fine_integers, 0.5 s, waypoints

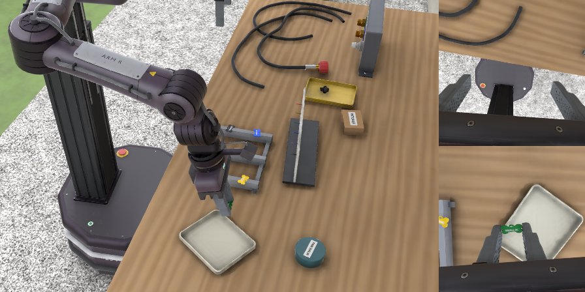R 467 -570 74, 27 0 -96, 0 -100 0, 27. L 374 -34 229, 0 0 -100, 0 -100 0, 110. Camera 577 -1288 892, -13 73 -67, 99 17 0
46715,-56990,7440,-31108,-68,-4321,2739,37399,-3409,22910,-31395,0,22,11000

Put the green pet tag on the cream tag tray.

45662,-61551,4292,-31372,-105,-181,2373,37423,-3361,22893,-31402,-5,25,11000
